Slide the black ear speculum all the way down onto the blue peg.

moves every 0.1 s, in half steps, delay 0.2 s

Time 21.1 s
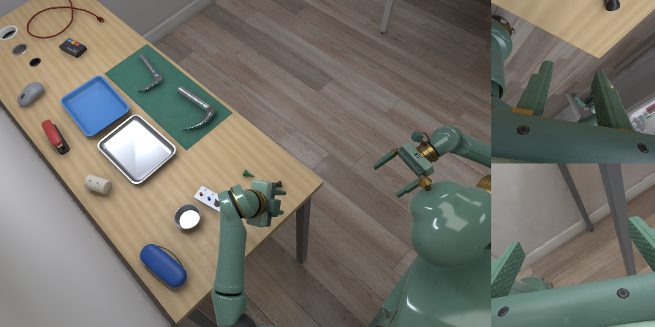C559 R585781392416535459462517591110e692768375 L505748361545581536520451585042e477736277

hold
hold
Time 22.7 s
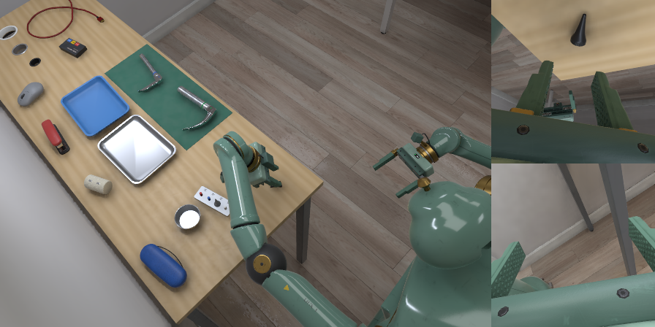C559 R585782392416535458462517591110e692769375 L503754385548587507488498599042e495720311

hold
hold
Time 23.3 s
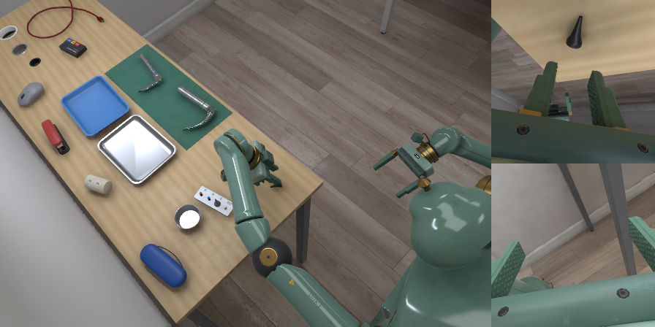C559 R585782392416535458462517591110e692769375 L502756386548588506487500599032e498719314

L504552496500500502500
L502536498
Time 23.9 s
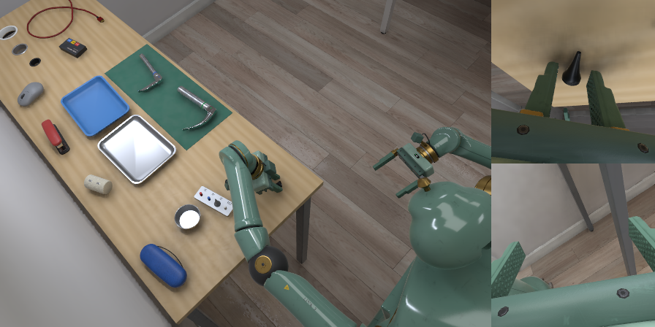C559 R585782392416535458462517591110e692769375 L503769385547588506486500599032e496728312

hold
hold
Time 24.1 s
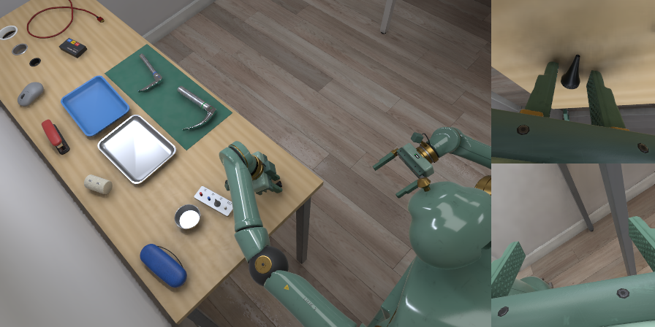C559 R585782392416535458462517591110e692769375 L503769385547588506486500599032e496728312

hold
hold
L502498498
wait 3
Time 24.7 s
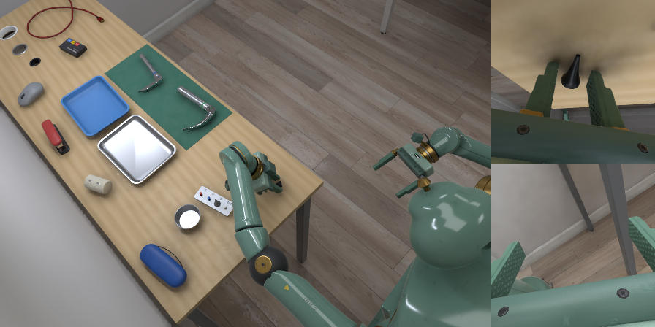C559 R585782392416535458462517591110e692769375 L503769385547588506486500599032e496728312

L500498498500500500483
hold
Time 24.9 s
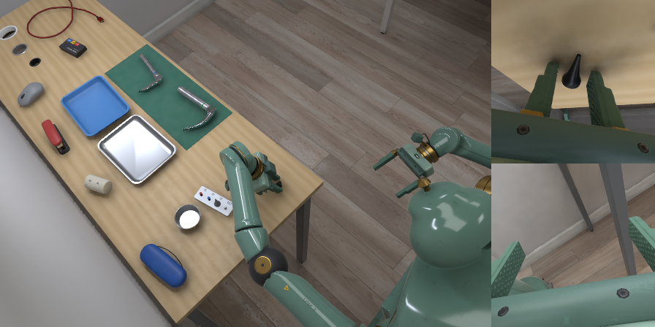C559 R585782392416535458462517591110e692769375 L503769385547588506486500599032e496728312

hold
hold
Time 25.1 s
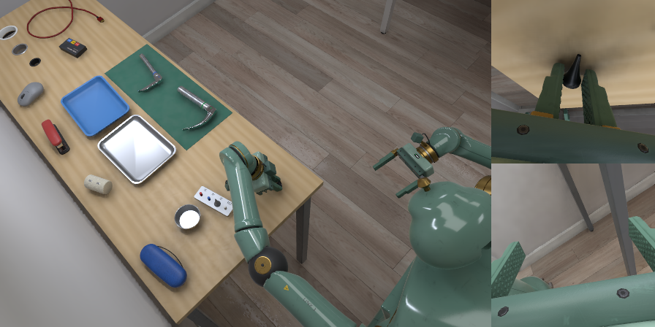C559 R585782392416535458462517591110e692769375 L503769385547588506486500599020e496728312

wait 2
L502480500
L500462500502500502500
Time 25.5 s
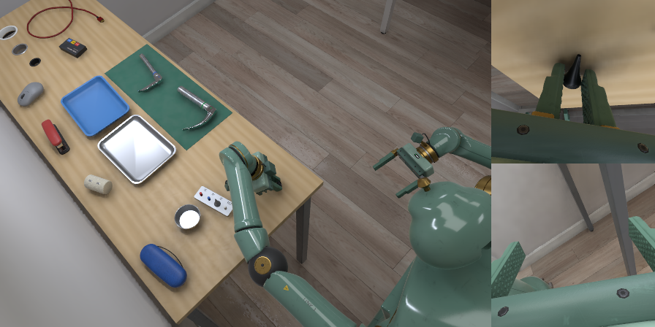C559 R585782392416535458462517591110e692769375 L503769385547588506486500599020e496728312

L490456497509504513500
L477466494515510525500
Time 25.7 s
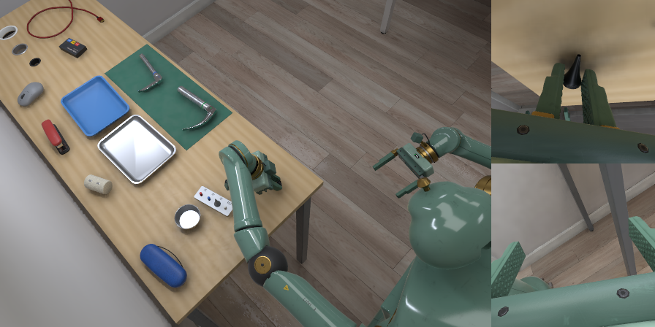C559 R585782392416535458462517591110e692769375 L503765385547588507486500599020e496725312

L467476496517514530500
L467484496518514532500
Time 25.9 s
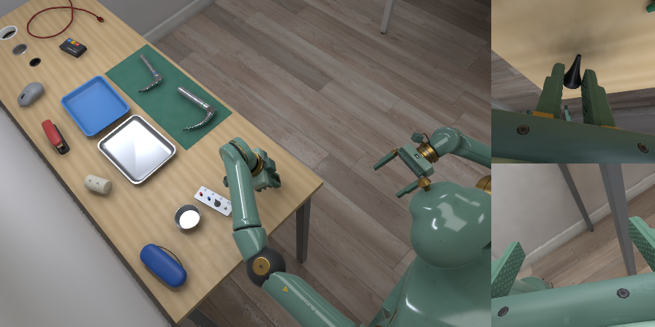C559 R585782392416535458462517591110e692769375 L502762385542590509489495599020e495725311

L467490496516514532500
L467490494516514534500
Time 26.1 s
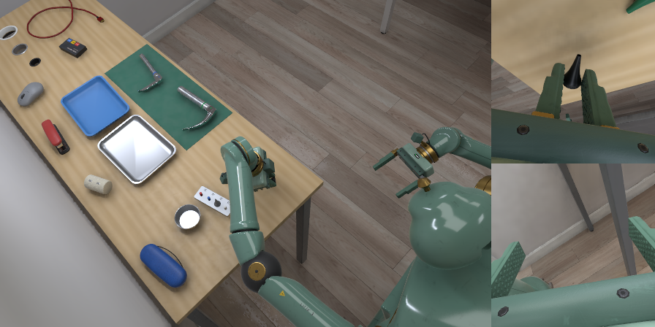C559 R585782392416535458462517591110e692769375 L497760385530594514496486599020e491722306

L465492496514514535500
L465492494512514535500
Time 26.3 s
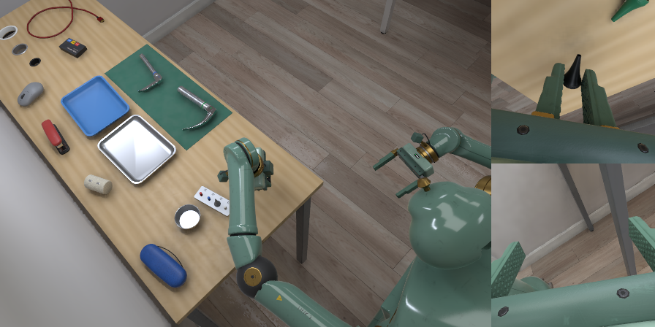C559 R585782392416535458462517591110e692769375 L494759384519596518503481598020e489721303

L465492494510516535500
L465492494510516537500
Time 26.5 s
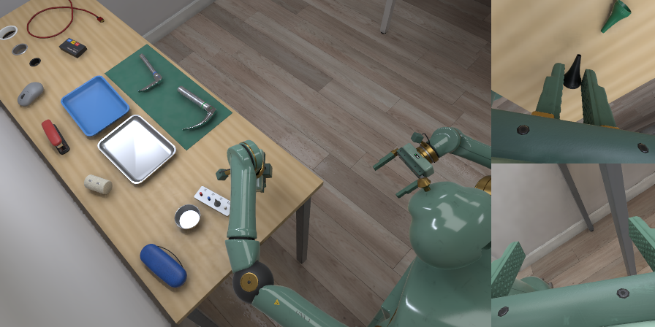C559 R585782392416535458462517591110e692769375 L490758384508597522511477597020e487720301

L463494494508514537500
L461494492508514535500e488500479
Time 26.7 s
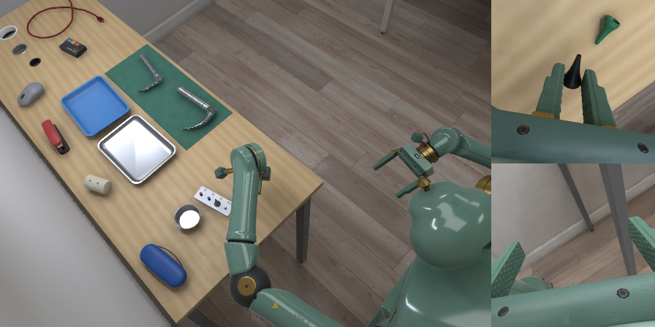C559 R585782392416535458462517591110e692769375 L487758383500597525518476595020e486720300

L459494492506514538500
L457494493504514538500
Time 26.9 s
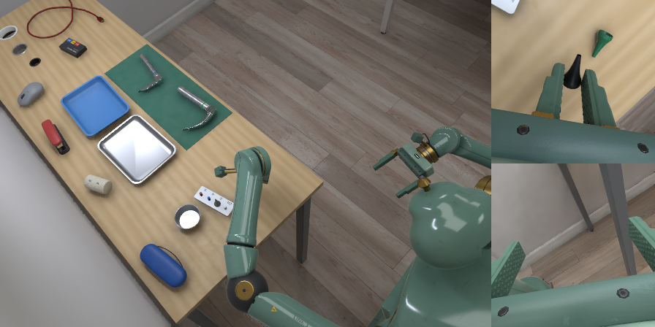C559 R585782392416535458462517591110e692769375 L482757383486595529528476593020e484719296

L455494491502512538500
L453494489502512538500
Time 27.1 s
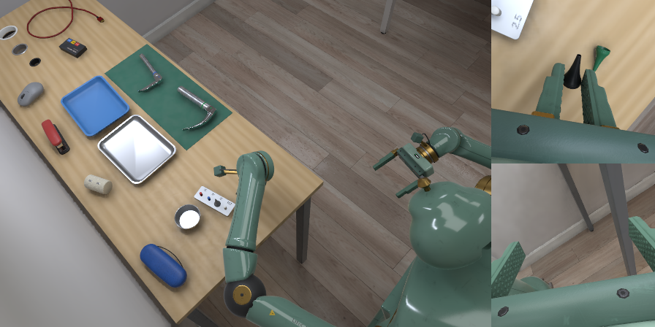C559 R585782392416535458462517591110e692769375 L477757382475591532536478591020e483719294

L446494488502512538500
L440496487500512538500e489490473
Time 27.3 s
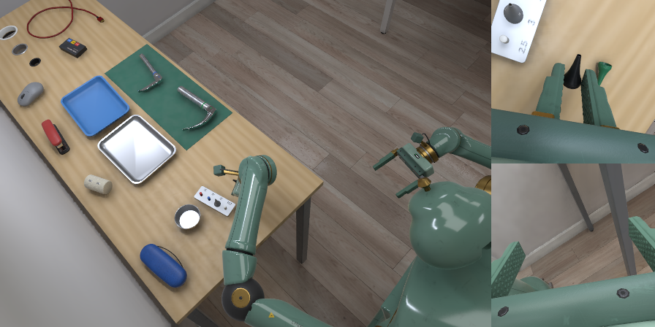C559 R585782392416535458462517591110e692769375 L473756381464587534543483589020e482718291

L426498482498510538500e489486469
L415498479498510536500e490482467
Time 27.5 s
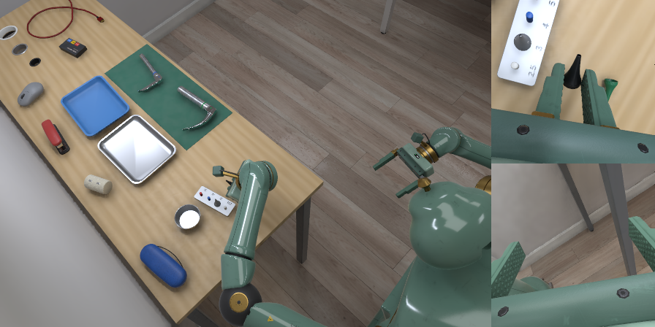C559 R585782392416535458462517591110e692769375 L466756380454581536548489587020e481717289

L421500479497508528500e491488471
L440498483498504520500e494492479
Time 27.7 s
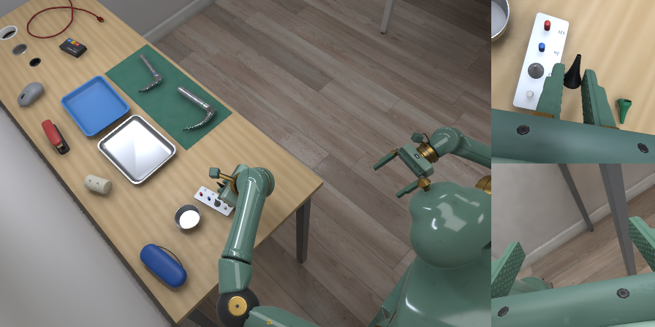C559 R585782392416535458462517591110e692769375 L457756378445575537553497585020e479715286

L467502492499502510500
hold
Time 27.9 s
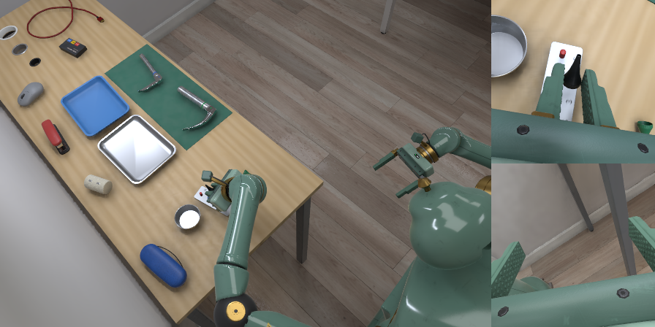C559 R585782392416535459462517591110e692769375 L451756376440571538555501584020e479715283

L500498498
hold
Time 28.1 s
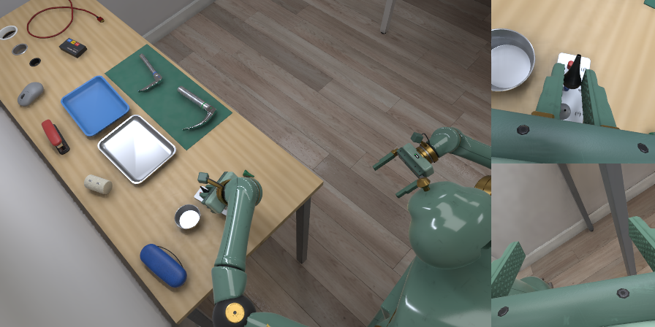C559 R585782392416535458462517591110e692769375 L449756376439570538555502584020e479715283

L500500498500500500509
L504506498
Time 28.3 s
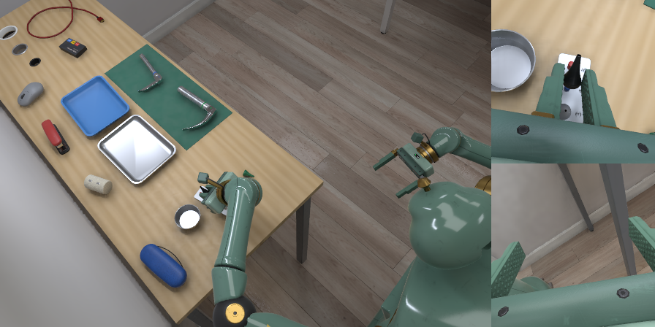C559 R585782392416535458462517591110e692769375 L449756376439570538555502584020e478715283

L506516495
L504524496502500500500
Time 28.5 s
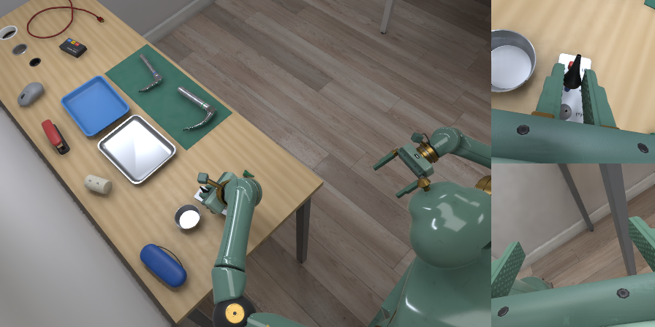C559 R585782392416535458462517591110e692769375 L449757376439570538555502584020e478715283

L502530498
L502526500
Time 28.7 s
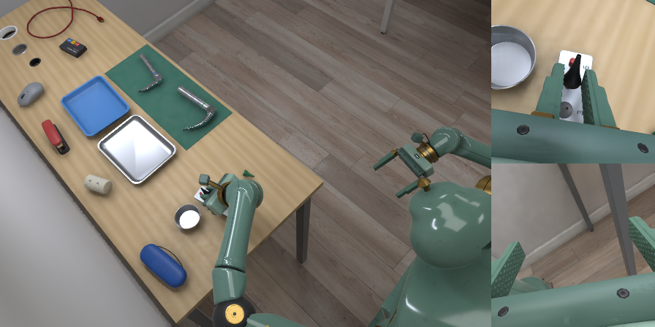C559 R585782392416535458462517591110e692769375 L449758376439570538555502584020e478715282

L502520500
L500514500
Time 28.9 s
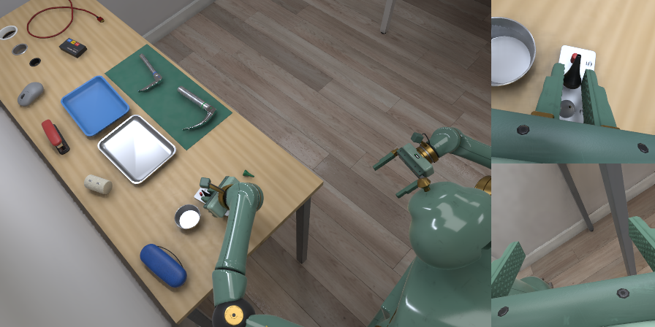C559 R585782392416535458462517591110e692769375 L449762375439569539555501584020e478718282

L498512500
hold
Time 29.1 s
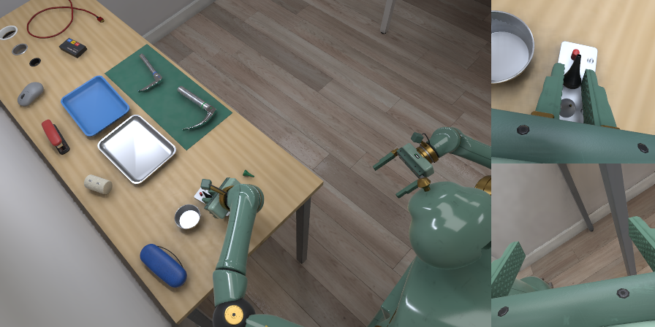C559 R585782392416535458462517591110e692769375 L450764376439569539555501584020e478719282

L500504500
hold
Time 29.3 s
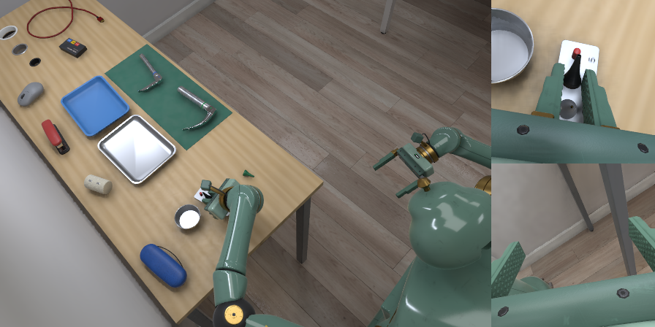C559 R585782392416535458462517591110e692769375 L449765376439569539555501584020e478720282

hold
hold
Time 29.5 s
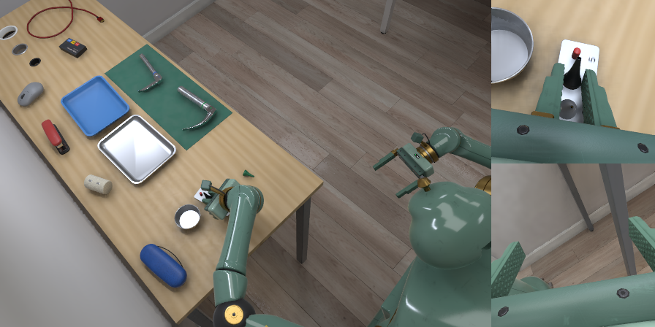C559 R585782392416535458462517591110e692769375 L449765376439569539555501584020e478720282

L500498500500500500512
hold
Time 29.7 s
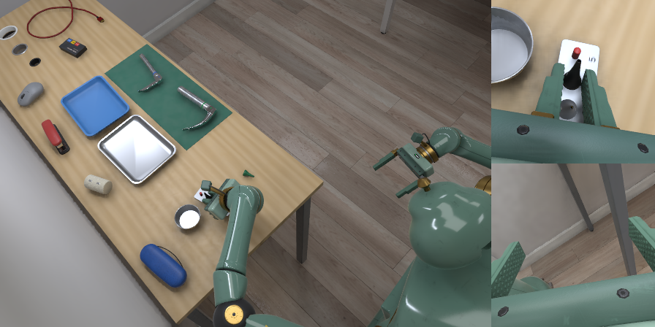C559 R585782392416535458462517591110e692769375 L449765376439569539555501584020e478720282

hold
L502498498
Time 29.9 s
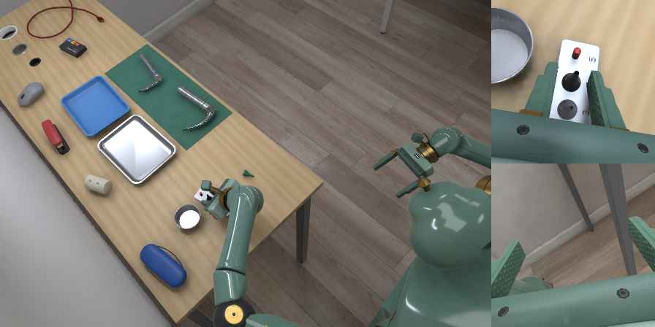C559 R585782392416535458462517591110e692769375 L449765376439569539555501584032e478720282

L502492498
L504482498
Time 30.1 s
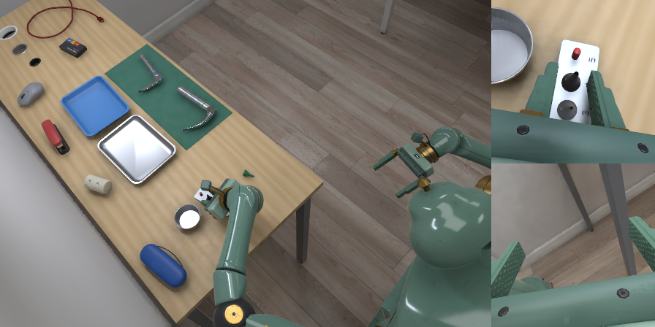C559 R585782392416535458462517591110e692769375 L449765376439569539555501584032e478720282

L506466497
L508448495
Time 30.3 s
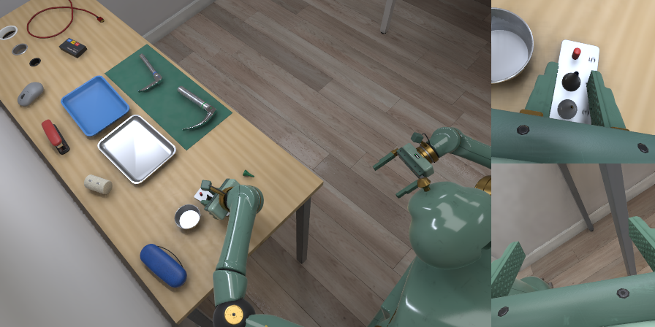C559 R585782392416535458462517591110e692769375 L449764376439569539555501584032e478720282

L513432491
L522416483
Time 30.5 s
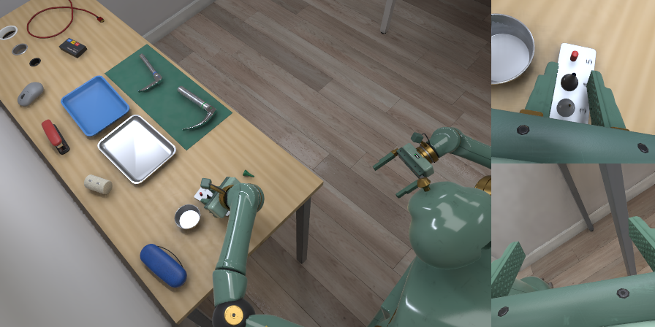C559 R585782392416535458462517591110e692769375 L450761375439569539555501583032e478718282

L526418483
L523432485
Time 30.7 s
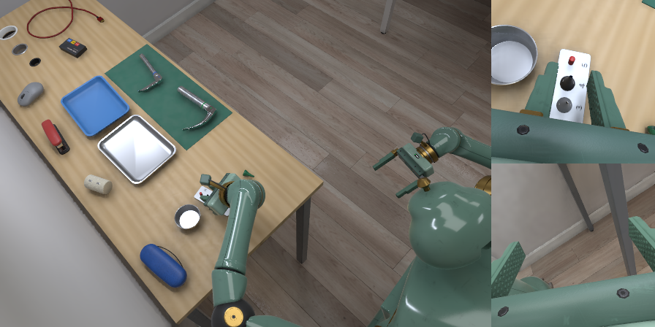C559 R585782392416535458462517591110e692769375 L451753374439569539555501583032e478714281

L515458490
L508480495
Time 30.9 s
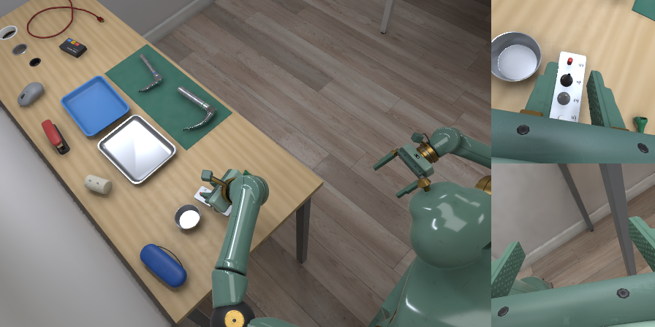C559 R585782392416535458462517591110e692769375 L454745373439569539555501584032e478709279

hold
hold
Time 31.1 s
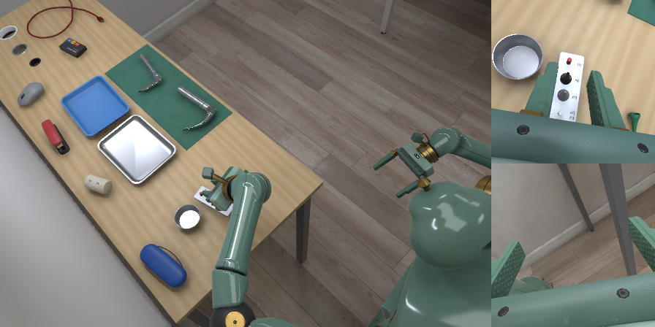C559 R585782392416535458462517591110e692769375 L455741372439569539555501584032e479706279

hold
hold
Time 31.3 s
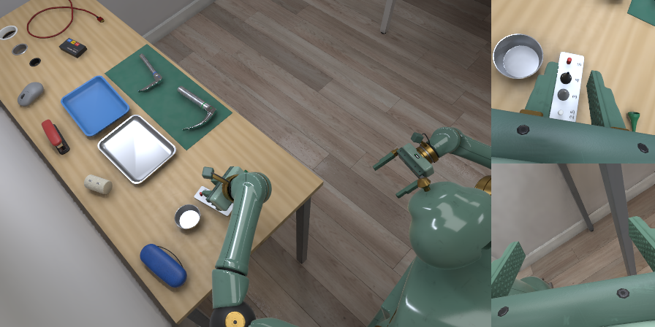C559 R585782392416535458462517591110e692769375 L455741372439569539555501584032e479706279

hold
hold
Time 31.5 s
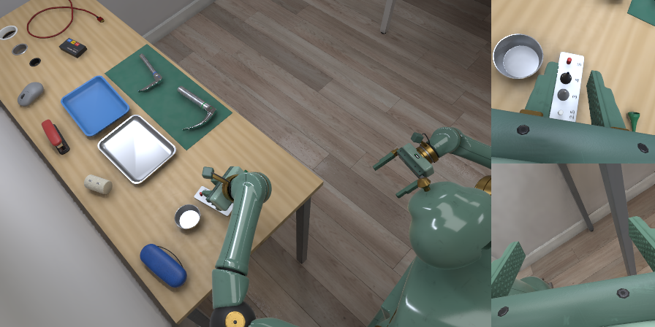C559 R585782392416535458462517591110e692769375 L455741372439569539555501584032e479706279

hold
hold
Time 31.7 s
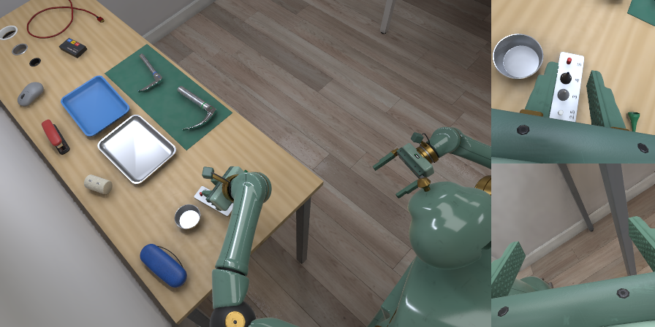C559 R585782392416535458462517591110e692769375 L455741372439569539555501584032e479706279

hold
hold
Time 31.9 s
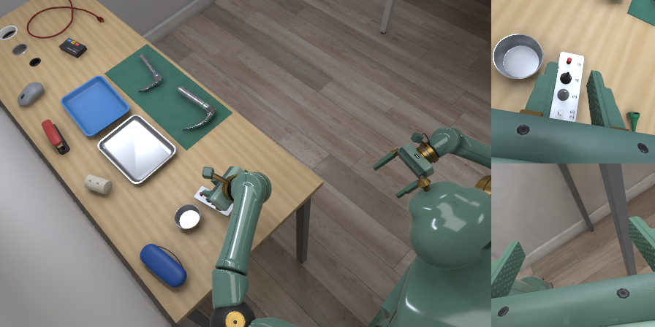C559 R585782392416535458462517591110e692769375 L455741372439569539555501584032e479706279

done
